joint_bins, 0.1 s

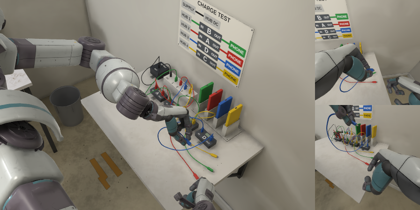R joints 56 89 -83 116 116 -14 -12, 457 -371 881, -12 49 -86, 97 23 0, 10, tips 24 37 133, 26 80 135, 9 54 93. L joints 75 13 -83 120 20 -90 114, 525 -254 1044, 9 -48 -87, -99 -14 -3, 0, tips 27 -45 153, 24 -72 155, 9 -54 83. Torso joints 542. Base. Camera 73 -696 1882, 41 55 -73, 80 -60 0

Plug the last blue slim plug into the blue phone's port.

128 128 128 128 128 128 129 22 128 128 128 128 128 128 128 128 128 136 127 130 120 140 126 115 1 128 128 128 128 128 128 128 128 128 128 128 128 128
